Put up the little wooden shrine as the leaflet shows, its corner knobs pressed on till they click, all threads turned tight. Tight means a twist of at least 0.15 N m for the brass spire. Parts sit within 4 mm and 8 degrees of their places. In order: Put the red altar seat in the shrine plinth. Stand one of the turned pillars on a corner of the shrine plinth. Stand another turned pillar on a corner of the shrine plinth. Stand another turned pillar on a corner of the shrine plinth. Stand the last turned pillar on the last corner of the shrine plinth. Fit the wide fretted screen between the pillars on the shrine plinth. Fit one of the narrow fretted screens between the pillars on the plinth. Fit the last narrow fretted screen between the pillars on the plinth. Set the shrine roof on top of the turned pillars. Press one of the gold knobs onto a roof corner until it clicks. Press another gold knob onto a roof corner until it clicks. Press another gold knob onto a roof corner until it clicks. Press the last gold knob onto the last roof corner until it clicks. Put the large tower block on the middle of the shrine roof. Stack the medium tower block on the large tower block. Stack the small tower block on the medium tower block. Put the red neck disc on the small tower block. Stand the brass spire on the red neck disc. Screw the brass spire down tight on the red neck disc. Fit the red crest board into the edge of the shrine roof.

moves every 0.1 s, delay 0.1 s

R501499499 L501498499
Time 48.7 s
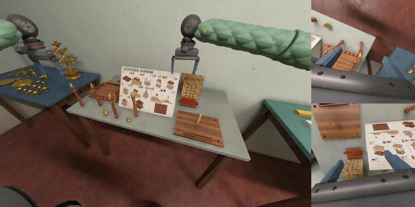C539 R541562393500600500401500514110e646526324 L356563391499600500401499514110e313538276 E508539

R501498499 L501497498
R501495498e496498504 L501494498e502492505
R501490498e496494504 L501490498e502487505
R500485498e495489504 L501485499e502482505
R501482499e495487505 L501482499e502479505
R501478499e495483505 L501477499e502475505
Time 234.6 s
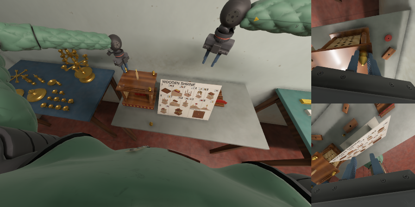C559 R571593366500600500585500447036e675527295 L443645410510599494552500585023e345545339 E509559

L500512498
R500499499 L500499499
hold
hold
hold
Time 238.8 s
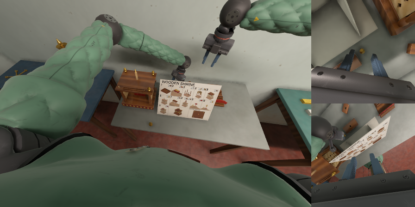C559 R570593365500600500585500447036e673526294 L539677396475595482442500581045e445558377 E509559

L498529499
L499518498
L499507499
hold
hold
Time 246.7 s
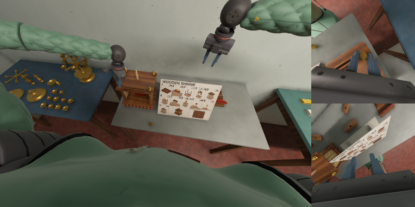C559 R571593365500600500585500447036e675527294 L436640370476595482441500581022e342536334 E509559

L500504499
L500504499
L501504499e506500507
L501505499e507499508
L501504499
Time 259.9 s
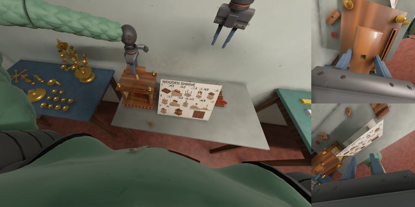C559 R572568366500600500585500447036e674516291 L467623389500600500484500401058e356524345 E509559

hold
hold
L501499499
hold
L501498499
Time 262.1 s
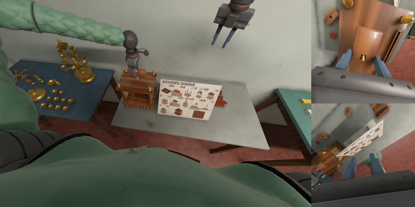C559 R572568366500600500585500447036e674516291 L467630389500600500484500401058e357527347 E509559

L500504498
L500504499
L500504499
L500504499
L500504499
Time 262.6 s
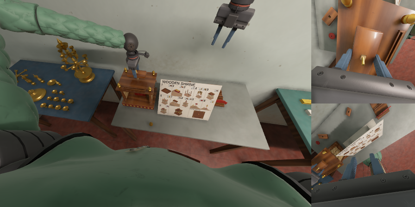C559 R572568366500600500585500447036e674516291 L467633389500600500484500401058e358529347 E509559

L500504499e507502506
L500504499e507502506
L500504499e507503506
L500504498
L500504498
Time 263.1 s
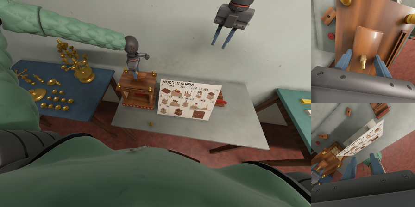C559 R572568366500600500585500447036e674516291 L467636389500600500484500401058e359529348 E509559

L500504499
L500504499
L500504499
L500504499
L500504499
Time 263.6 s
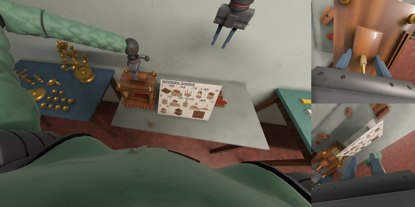C559 R572568366500600500585500447036e674516291 L467639389500600500484500401058e359531349 E509559

L500503498
L500504498
L500504499
L500504499
L500504499
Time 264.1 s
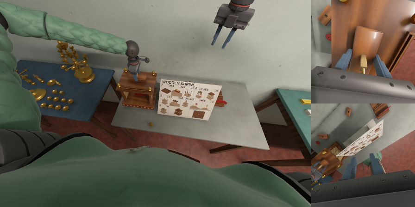C559 R572568366500600500585500447036e674516291 L467642389500600500484500401058e359532349 E509559

L500503498
hold
hold
L500498499
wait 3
L500499499500500500514
hold
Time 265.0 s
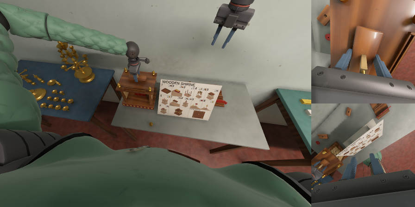C559 R572568366500600500585500447036e674516291 L467643389500600500484500401058e360533350 E509559

L500500498
hold
hold
hold
L499493499
L499483499
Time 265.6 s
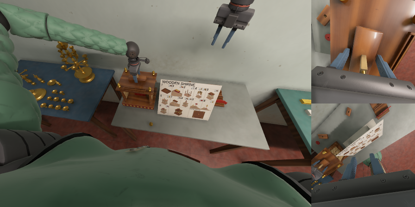C559 R572568366500600500585500447036e674516291 L467643389500600499484499401072e360533350 E509559

L500468499
L500457498e499482496
L501454501500501500500e501481497
L504459507500503500500e505485501
L511471520500507500500e517491511
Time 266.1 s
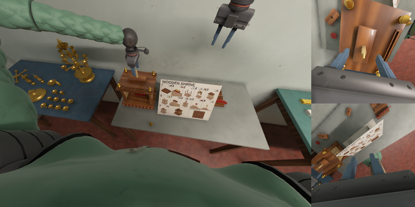C559 R572568366500600500585500447036e674517291 L468624391500600500483500402072e357525346 E509559

L517480535500510500500e526495519
L521495544500513500500e535502526
L523506547500514500500e538507528
L522518545500513500500e541513529
L520524542501513500500
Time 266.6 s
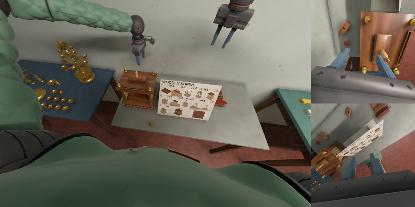C559 R572568366500600500585500447036e674516291 L478622412500600499462499408072e372524356 E509559

L518531538501512500500
L516536533501511499500
L513542529501511499500e537531522
L512547527501510500500
L510550523501509500500
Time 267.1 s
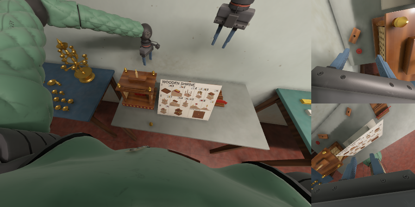C559 R572568365500600500585500447036e674516291 L486640429500600499445499417072e385534365 E509559

L508551518501508500500e531537514
Re498504506 L505552514501508500500e529537512
L504553511501507500500e529538510
L503555507501506500500e528540508
L501554505501506500500e526543506
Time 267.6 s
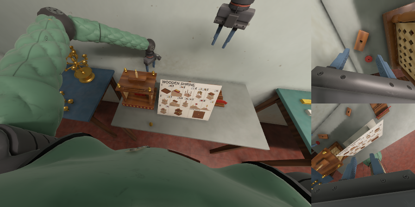C559 R572568365500600500585500447036e674517290 L490667437500600499434499425072e398550371 E509559

L500549502501505499500e521539503
L499541500501504499500e520534503
L499527499
L499515499
L499506499
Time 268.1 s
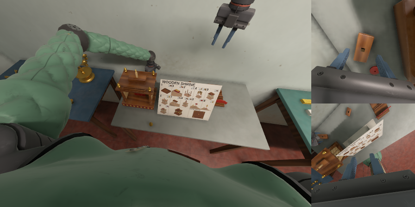C559 R572568365500600500585500447036e674517290 L491689439500600500429500430072e405565372 E509559

hold
hold
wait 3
L498498499
L497498499
hold
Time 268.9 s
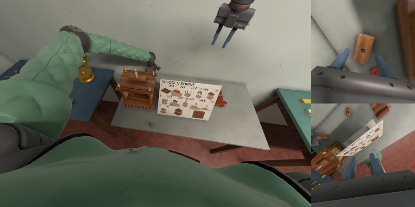C559 R572568365500600500585500447036e674517290 L491690439500600500429500430072e405566372 E509559

hold
hold
L500504499
L500511499
L500519499500501501500
L500523500
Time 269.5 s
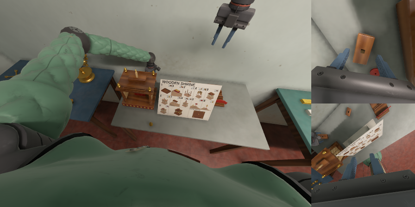C559 R572568365500600500585500447036e674517291 L491692439500600500429500430072e406567372 E509559

L500520499
L498512499e513515500
L498505499e512509501
hold
hold
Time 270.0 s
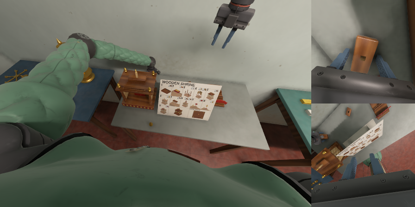C559 R572568365500600500585500447036e674517290 L491701439499600500428500431072e409573372 E509559

L500498499500500500460
L499498499500500500460
L499499499500500500460
L499499499500500500460
L499499499500500500490
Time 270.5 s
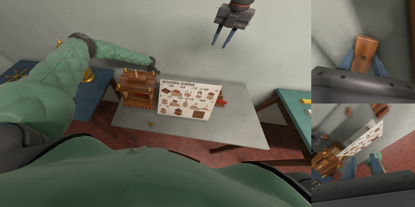C559 R572568365500600500585500447036e674517290 L491701439499600500428499431048e409573372 E509559

L499499499500500500490
L499499499500500500490
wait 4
L499491499
L499482499
L499466499
L499454498500501499500e494480502
L498444498500508499500e491472501
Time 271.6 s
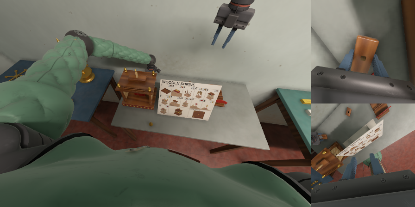C559 R572568365500600500585500447036e674517290 L491692439499600500428500431048e405565372 E509559

L497443495500517500500e489473499
L495442491500524500500e487473498
L494445487500528500500e486476497
L492445484500531500500e482476495
L490446480500533500500e481477493
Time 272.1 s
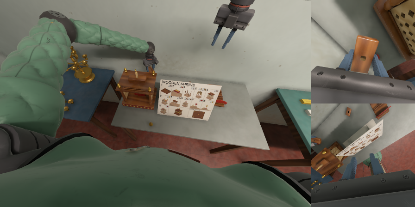C559 R572568365500600500585500447036e674517290 L489663435500600501408500462048e393548369 E509559

L489448477500535500500e479478491
L488452474500536500500e479481490
L487453474500537500500e480479489
L486456473499537501500
L486459472499537501500
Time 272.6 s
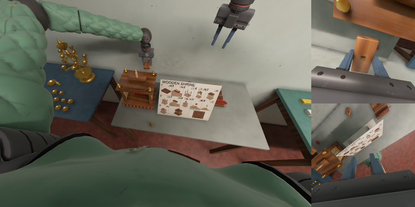C559 R572568365500600500585500447036e674517291 L483637423500600501403500526048e379534362 E509559

L486462471500536500500e481488488
L486464471500536500500e481486487
L486465469500537500500
L486469469500536500500
L485470470500536500500e482493486
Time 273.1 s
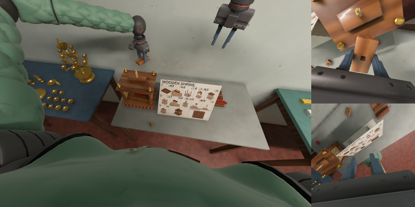C559 R572568365500600500585500447036e674517291 L477620410500600501435499576048e368527354 E509559

L485473468500537501500e483492486
L485477468500537501500e483496486
L486484470500534500500e484501487
L488493474500528500500e487503490
L492508482500520500500e494508497
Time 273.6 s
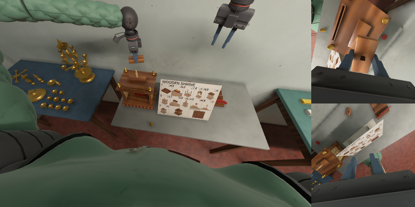C559 R572568366500600500585500447036e674517291 L469608393501600501499499600048e354524343 E509559

L496522490500513500500e502511504
L498532495
L500534498500502500500
L500527499
L500517499
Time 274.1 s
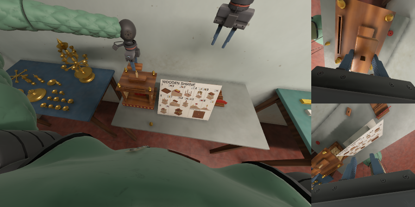C559 R572568366500600500585500447036e674517291 L467622389501600501516499599048e354531344 E509559

L500506498
L500501498
L500498498
hold
hold
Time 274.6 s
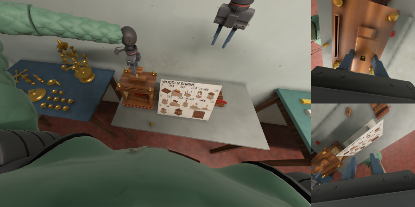C559 R572568366500600500585500447036e674517291 L467625389501600501516499599048e354532345 E509559

hold
L501499499
hold
L501498499
hold
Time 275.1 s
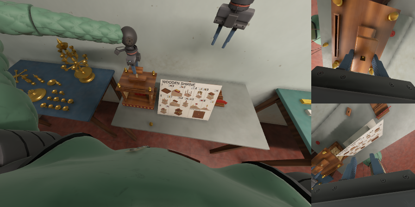C559 R572568366500600500585500447036e674517291 L468625389501600501516499599048e354532345 E509559

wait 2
L500499499500500501500
L501500498499499501500
L501501498499499501500
L500503498
L500504499
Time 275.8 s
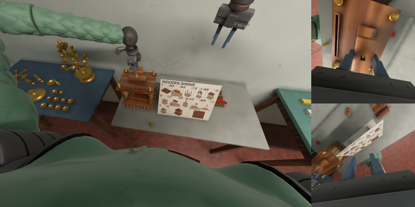C559 R572568366500600500585500447036e674517291 L468625389500600500515500599048e355532346 E509559

L500504499
L500504499
L500504498
L500504498
L500504499e508500506
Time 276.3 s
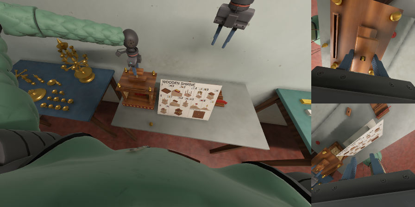C559 R572568366500600500585500447036e674517291 L468629389499600500515500599048e355533346 E509559

L500504499e507501506
L501504499
L500505498
L500505499
L500504499
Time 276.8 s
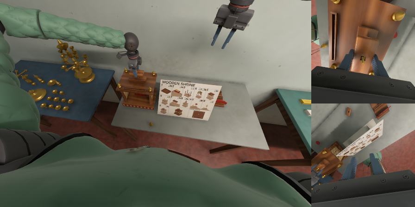C559 R572569366500600500585500447036e674517291 L468632389499600500515500599048e356534347 E509559

L500504499
L500504499
L500504499
L500504498
L500504498
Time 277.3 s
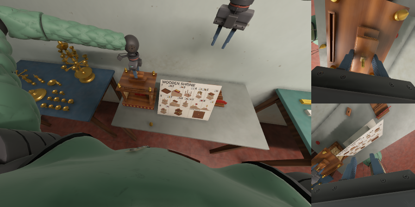C559 R572568366500600500585500447036e674517291 L468635389499600500515500599048e356536348 E509559

L500504499
L500504499
L500504499
L500504499
L500503499
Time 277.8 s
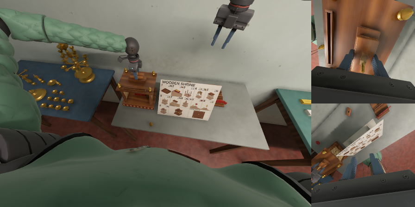C559 R572568366500600500585500447036e674517291 L468638389500600500515500599048e357537348 E509559

hold
hold
L500498499
hold
hold
hold
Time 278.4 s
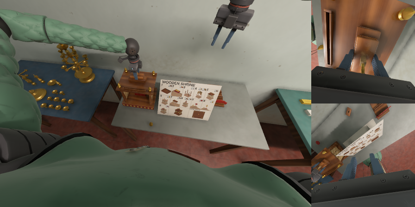C559 R572569366500600500585500447036e674517291 L468639389500600500515500599048e357538348 E509559

L500499499500500500514
hold
L500500498
hold
hold
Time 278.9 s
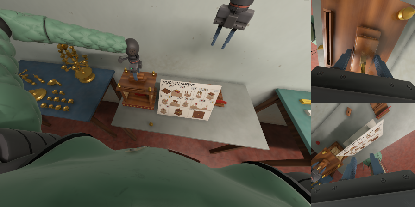C559 R572568366500600500585500447036e674517291 L468639389500600500515500599062e357538348 E509559

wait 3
L500498498
hold
hold
L500491499
L500483499
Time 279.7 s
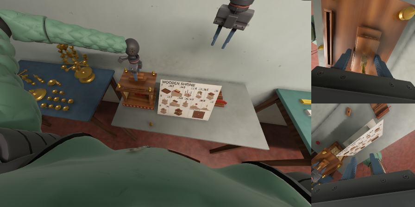C559 R572568366500600500585500447036e674517291 L468639389499600500515501599062e357538348 E509559

L504474500500497500500
L510472502500493500500
L526476507500487500500e525489518
L541486511500480500500e541493529
L553497515500476500500e551499535
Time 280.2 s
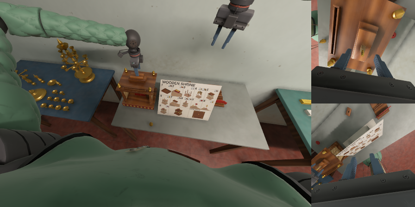C559 R572568366500600500585500447036e675517291 L473628391500600500505500600062e360533350 E509559

L555504516500475500504e556505535
L556509515500474500500e557508533
L553511515500474500508e555511529
L552513514501474500500e558513527
L551515514501475500504e558515524
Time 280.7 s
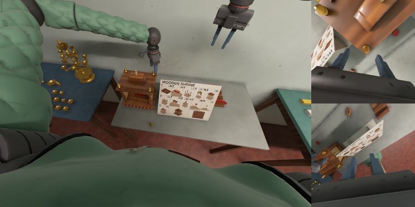C559 R572569366500600500585500447036e674517291 L503632400499600499456501590070e390535367 E509559

L551516514501475500500e557517521
L550518515500475499505e556519518
L549520515500476499500
L550521516501475499504
L548522514501475500500
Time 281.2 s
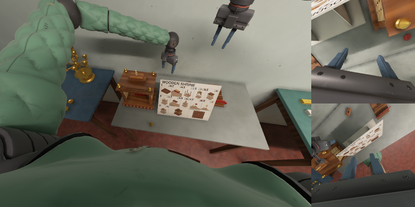C559 R572569365500600500585500447036e674517291 L527641407499600499424500565079e413541375 E509559

L547524514501475500500e559524508
Re498504505 L545525514501476500500e558526504
L545526514501477500503e557531501
L545528513500477499500e558532498
L544530513500476499500
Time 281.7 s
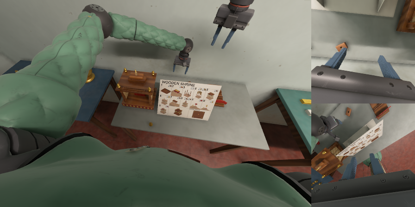C559 R571568365500600500585500447036e673517291 L553654415499600499403499525086e440551378 E509559

L542532513501477500500
L540537512501477500500
L536540512501478500500e561543484
L530542510501480500500e556543480
L522541507501484500500e550542479
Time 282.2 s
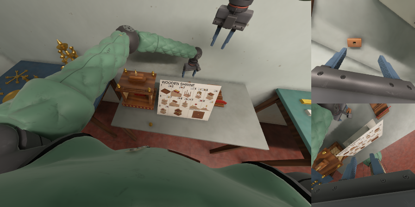C559 R571569365500600500585500447036e672517291 L577675422499600499402499480086e472571372 E509559

L512538504501488499500e537539480
L503528502501493499500e525531484
L498517500e519523488
L497507500
hold
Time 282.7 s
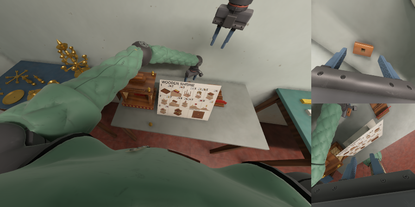C559 R570569365500600500585500447036e672517291 L582690424500600499406500465086e480581367 E509559

hold
hold
L499503500
L499510500
L499518499501501500500
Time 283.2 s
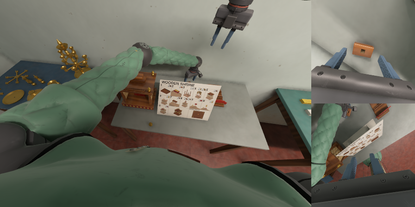C559 R571569365500600500585500447036e672517291 L582692424500600499406500466086e480582367 E509559

L499522499
L498519499
L498511499
L498504499
hold
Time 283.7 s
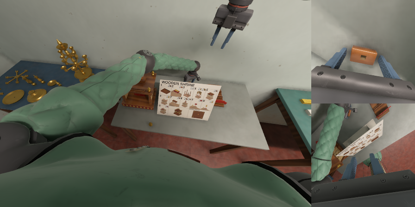C559 R571569365500600500585500447036e672517291 L582701424500600500406500466086e484589364 E509559

hold
L499497499500500500460
L499497499500500500460
L499498498500500500460
L499498499501500500460
